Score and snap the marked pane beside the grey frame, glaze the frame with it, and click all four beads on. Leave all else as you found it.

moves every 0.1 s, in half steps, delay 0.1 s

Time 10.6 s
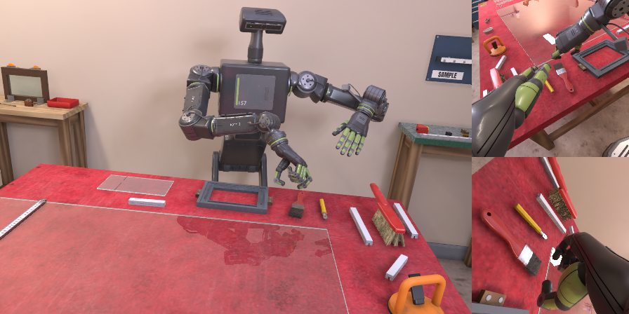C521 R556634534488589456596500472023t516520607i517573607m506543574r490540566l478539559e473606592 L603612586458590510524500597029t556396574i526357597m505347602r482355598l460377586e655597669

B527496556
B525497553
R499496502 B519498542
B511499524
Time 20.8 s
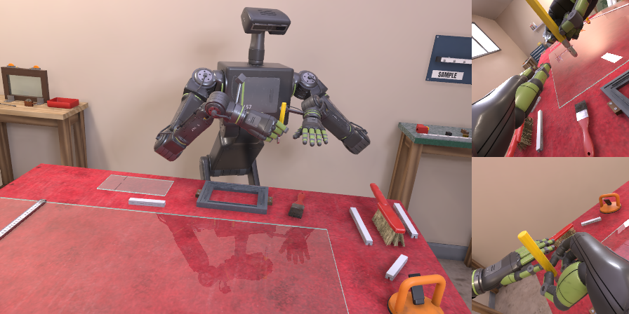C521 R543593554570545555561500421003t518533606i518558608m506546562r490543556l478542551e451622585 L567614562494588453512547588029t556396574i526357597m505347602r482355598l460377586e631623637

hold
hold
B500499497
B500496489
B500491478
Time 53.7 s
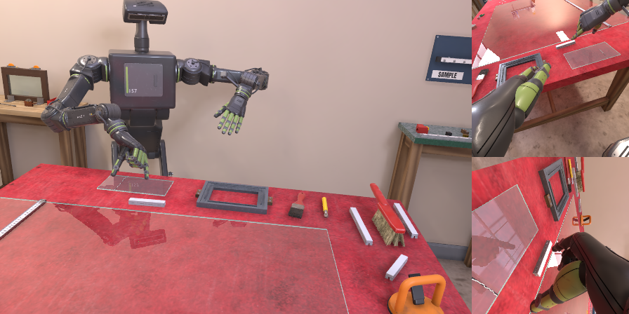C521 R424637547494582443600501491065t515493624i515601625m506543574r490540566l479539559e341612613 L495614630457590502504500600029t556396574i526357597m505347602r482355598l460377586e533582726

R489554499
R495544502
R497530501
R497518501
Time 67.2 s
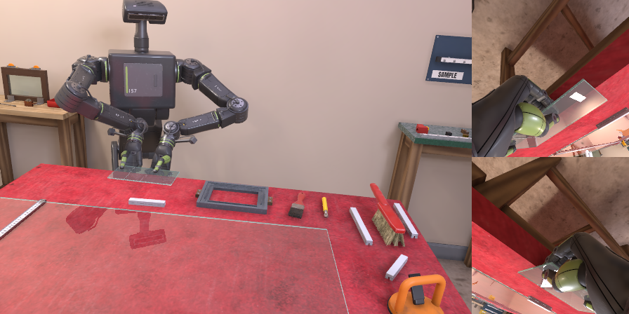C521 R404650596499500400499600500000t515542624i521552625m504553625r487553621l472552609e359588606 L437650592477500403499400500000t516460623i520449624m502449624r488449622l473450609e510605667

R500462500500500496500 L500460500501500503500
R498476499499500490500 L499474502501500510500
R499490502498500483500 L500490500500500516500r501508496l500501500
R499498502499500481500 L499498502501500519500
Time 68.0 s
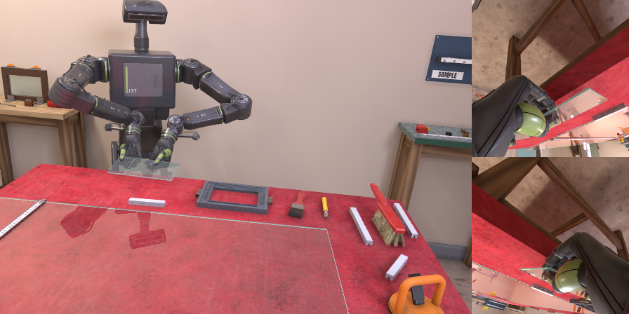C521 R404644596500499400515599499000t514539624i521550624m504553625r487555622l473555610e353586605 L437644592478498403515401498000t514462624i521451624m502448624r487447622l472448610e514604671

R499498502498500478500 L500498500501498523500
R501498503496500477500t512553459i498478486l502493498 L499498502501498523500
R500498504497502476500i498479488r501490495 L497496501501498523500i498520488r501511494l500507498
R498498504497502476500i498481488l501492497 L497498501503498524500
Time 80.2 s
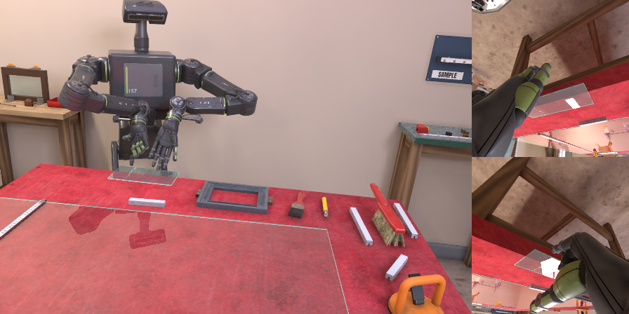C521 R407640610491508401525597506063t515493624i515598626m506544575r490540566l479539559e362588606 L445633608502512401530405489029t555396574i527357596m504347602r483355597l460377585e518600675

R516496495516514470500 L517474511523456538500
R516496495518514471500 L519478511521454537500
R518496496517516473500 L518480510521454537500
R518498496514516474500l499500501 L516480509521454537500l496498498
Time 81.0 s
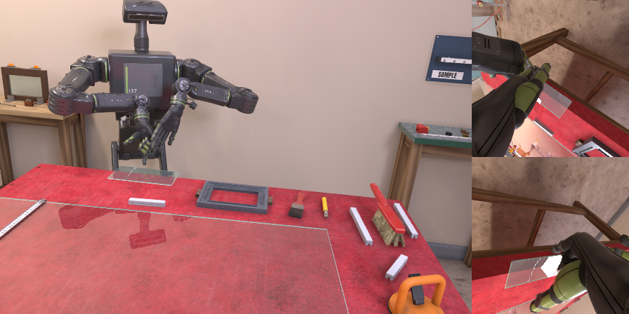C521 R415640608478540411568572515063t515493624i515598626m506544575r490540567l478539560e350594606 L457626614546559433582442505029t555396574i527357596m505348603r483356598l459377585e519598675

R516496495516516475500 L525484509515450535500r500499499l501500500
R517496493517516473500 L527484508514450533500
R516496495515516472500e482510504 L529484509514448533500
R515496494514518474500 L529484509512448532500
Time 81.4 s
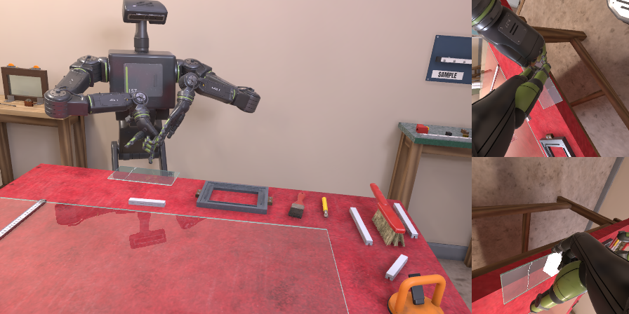C521 R419640607478554419583554513063t515493624i515598626m506544575r490540567l479539560e346597607 L463623616548578460587463532029t555396574i527357596m504347602r482355597l460377585e521598679

R515496494514518474500 L531486510511448534500
R516496495514516471500 L533486511510448533500
R516496495514516471500 L537486511510448533500
R515496494515516472500 L536486513507450533500
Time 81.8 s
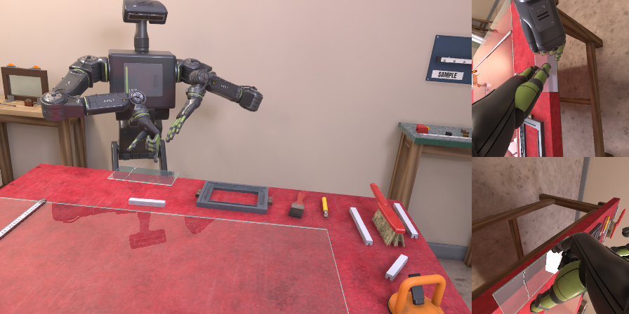C521 R423640605480567428594534506064t515493624i515598626m506544575r490540567l479539560e342601609 L470621619537592484576480562029t555396574i527357596m504347602r482355597l460377585e525598686

R515496494515516472500 L538486514507450533500
R515496494514516471500 L540486515507450533500
R515496494514516471500 L542488516506450535500e522486564
R515496494513514473500 L543488517505450537500
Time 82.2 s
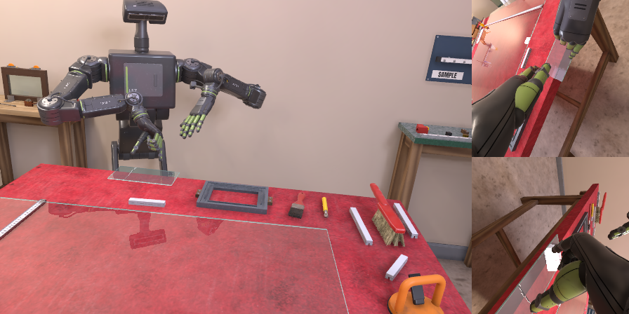C521 R427640604488577438599513496064t515493624i515599626m506544575r490540567l479539560e338606611 L478619622514599499551493586029t555396574i527357596m504347602r482355597l460377585e529596698

R511498497511512476500 L547488519506452540500
R506498497508510481500 L549488520504456543500
R503498499 L549488522505460546500
L549488522506464547500
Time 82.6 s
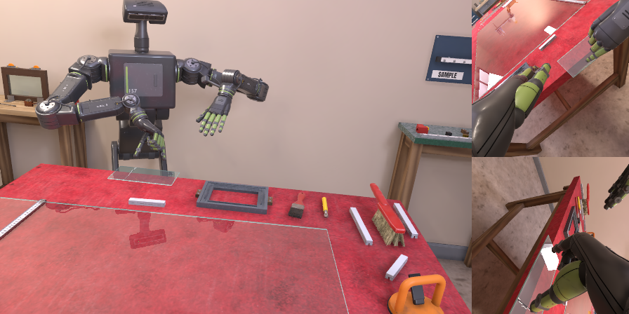C521 R429640603494582443599500489064t515493624i515599626m506544575r490540567l479539560e336609613 L488617626481598504521501598029t555396574i527357596m504347602r482355597l460377585e533591715

R499498502501500498500 L542490519506470540500
R497498501 L531494515504480530500
R496498500500500500500 L514496508502490517500
hold
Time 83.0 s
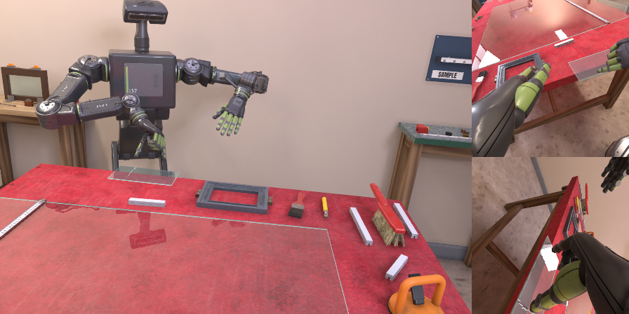C521 R429640603494582443599500489064t515493624i515599626m506544575r490540567l479539560e336609613 L495615629458591502505500600029t555396574i527357596m504347602r482355597l460377585e533586725

hold
hold
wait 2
R499508502
R499518502
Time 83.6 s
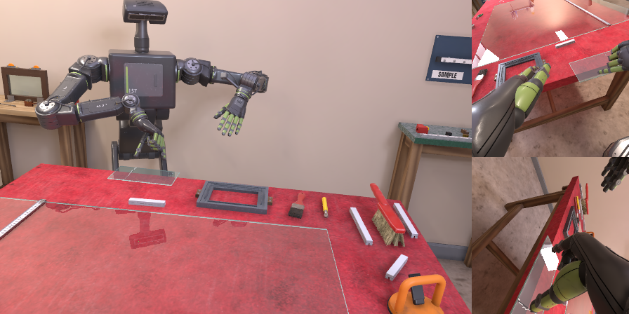C521 R429640603494582443599500489064t515493624i515599626m506544575r490540567l479539560e336609613 L495615629458591502505500600029t555396574i527357596m504347602r482355597l460377585e533586725

R499530502
R497538501e496512507
R498538499
R497532496
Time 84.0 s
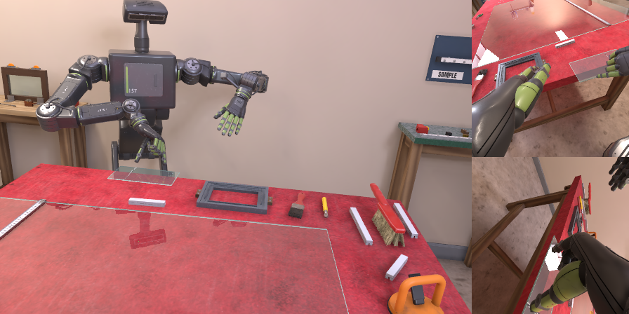C521 R429648603494582443599500489064t515493624i515599626m506544575r490540567l479539560e335612614 L495615629458591502505500600029t555396574i527357596m504347602r482355597l460377585e533586725

R497520489
R495506479
R496498475
R496496473
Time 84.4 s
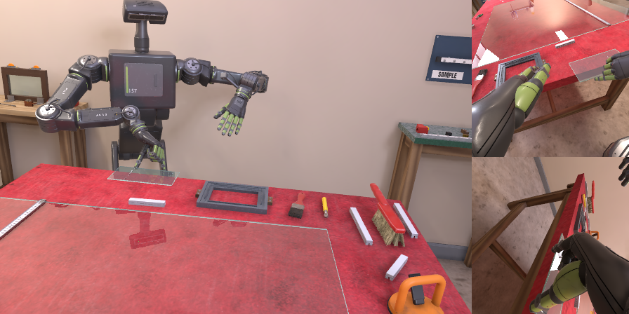C521 R429652600494582443599500489064t516492624i515599626m506544575r490540567l479539560e334613615 L495615629458591502505500600029t555396574i527357596m504347602r482355597l460377585e533586725

R496498473i500502499
R496498475i500503499
R496498475
R496496475
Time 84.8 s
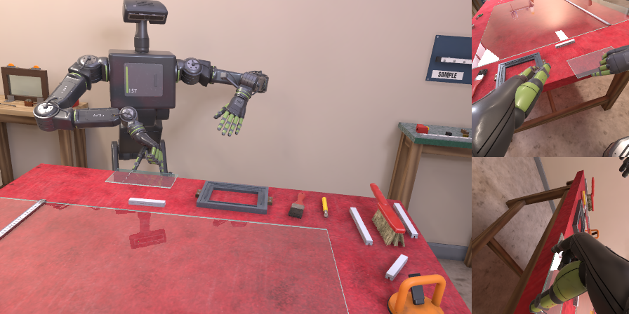C521 R428651594494582443599500489064t516492624i515599626m506544575r490540567l479539560e332611614 L495615629458591502505500600029t555396574i527357596m504347602r482355597l460377585e533586725

R496494475i500504499
R496492473t499500500
R496494470
R494498465t496501500i499502499
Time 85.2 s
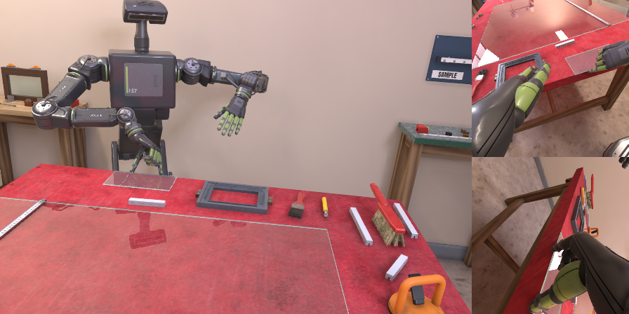C521 R428650589494582443599500489067t519491624i516602625m506544575r490540567l479539560e332609614 L495615629458591502505500600029t555396574i527357596m504347602r482355597l460377585e533586725

R492502457t494508502i499493502m500500499r500500499l500500499
R489504453t492526504i500476504m500500497r500500497l500500498
R488496459497498501500t491548502i502457501l501500497
R489484469t489561497i504449493m500500497r500500497
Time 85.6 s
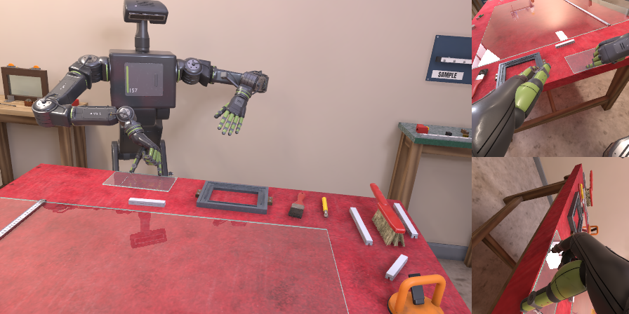C521 R428649586493583444599500488064t531490623i515593627m506544574r490540565l478539559e332608613 L495615630458591502505500600029t555396574i527357596m504347602r482355597l460377585e533586725

R499460490t493485497i500523497m500500502r500500502l500500501
R500430500r500500502
R499426502t496459498i498541498e499458486
R498440499r500500501l500500501 L499496506
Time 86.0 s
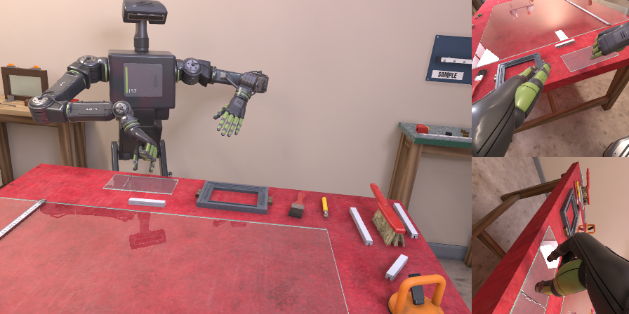C521 R427638581494582443599500489054t515500626i516594627m506544574r490540565l478539559e331600610 L495615629458591502505500600029t555396574i527357596m504347602r482355597l460377585e533586725

R497466496t500496499
R496488498
hold
hold
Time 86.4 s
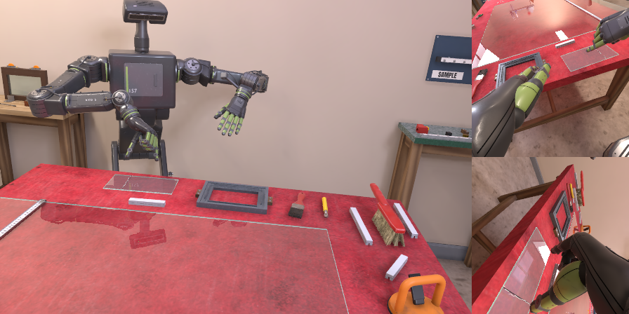C521 R427632580494582443599500489063t515492624i515596626m506544574r490540566l478539559e331598610 L495615629458591502505500600029t555396574i527357596m504347602r482355597l460377585e533586725

hold
B502503500
B507509500
B512517500
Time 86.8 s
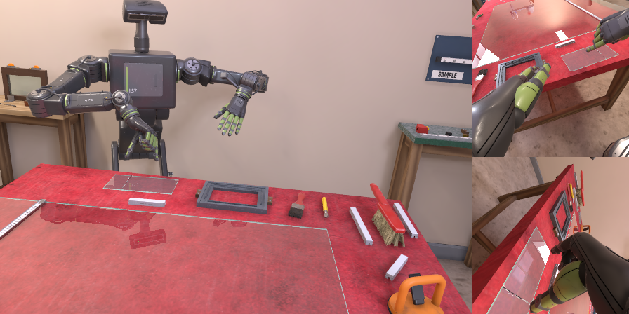C521 R427632580494582443599500489063t515492624i515596626m506544574r490540566l478539559e333598609 L495615629458591502505500600029t555396574i527357596m504347602r482355597l460377585e535586725

B516524499
B520530499
B525535499
B528540499
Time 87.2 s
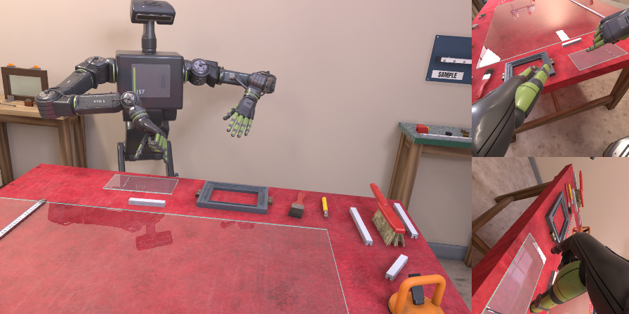C521 R440632576494582443599500489063t515492624i515596626m506544574r490540566l478539559e347598605 L508615625458591502505500600029t555396574i527357596m504347602r482355597l460377585e549586720

B531545499
B534549499
B537552499
B538554499
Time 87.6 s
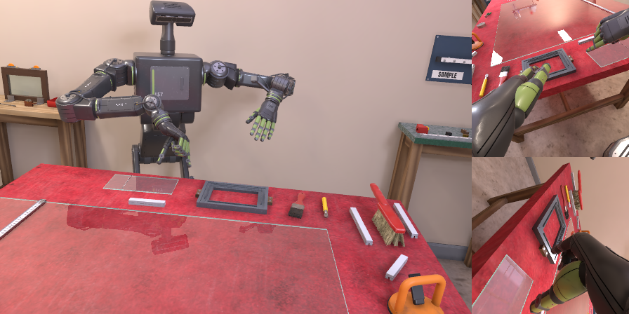C521 R460632570494582443599500489063t515492624i515596626m506544574r490540566l478539559e364598599 L528615618458591502505500600029t555396574i527357596m504347602r482355597l460377585e567586714

B539556499
B540558499
B541558499
B540557498
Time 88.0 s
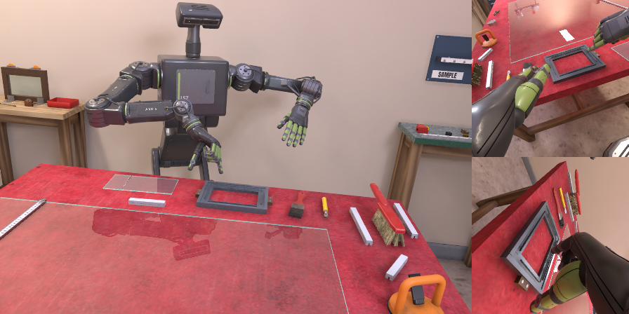C521 R488632560494582443599500489063t515492624i515596626m506544574r490540566l478539559e392598590 L556615608458591503506500600029t555396574i527357596m504347602r482355597l460377585e595586704

B539555498
B537554499
B535551499
B532547499
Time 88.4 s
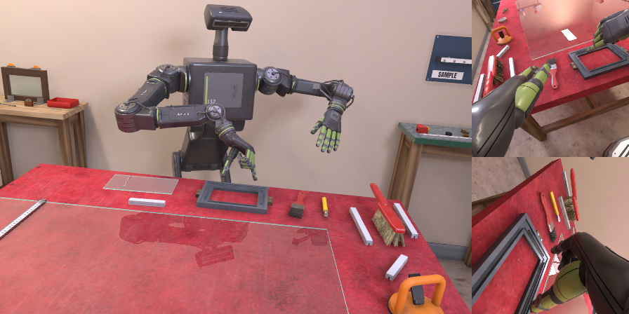C521 R519633550493582443599500488063t515492624i515596626m506544574r490540566l478539559e426598579 L588615597458591503506500600029t555396574i527357596m504347602r482355597l460377585e630586692

B530542499
B526537499
B522532499
B518526500
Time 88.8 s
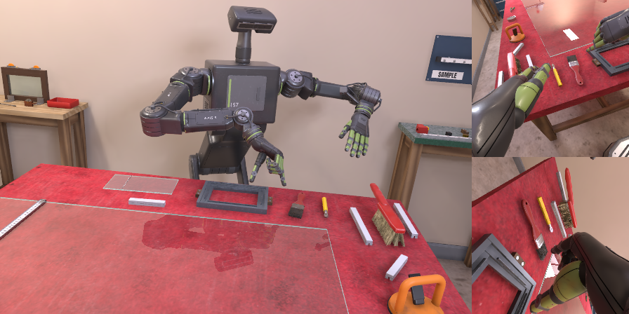C521 R539633543493582443599500488063t515492624i515596626m506544574r490540566l478539559e445598573 L608615590458590503507500600029t555396574i527357596m504347602r482355597l460377585e649586685

B514519500
B509513500
B504506499
hold
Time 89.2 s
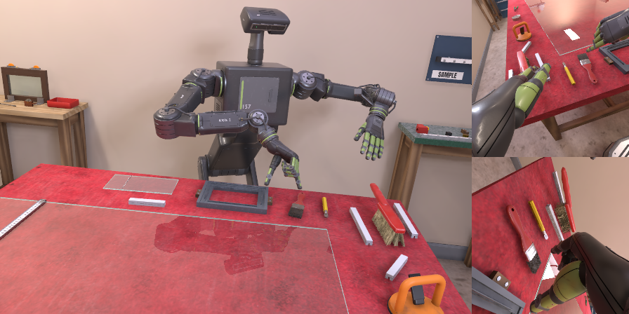C521 R548633540493582443599500488063t515492624i515597626m506544574r490540566l478539559e452598571 L617615587458591503507500600029t555396574i527357596m504347602r482355597l460377585e656585683

hold
hold
hold
hold
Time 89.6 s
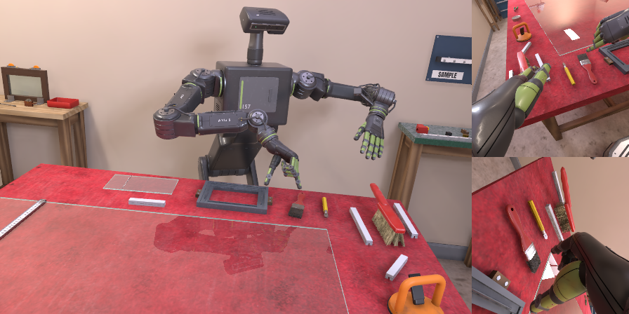C521 R547632540493582443599500488063t515492624i515597626m506544574r490540566l478539559e452598571 L616615587458591503507500600029t555396574i527357596m504347602r482355597l460377585e656586683

hold
hold
hold
R517496498503500499500t500508500i500497499
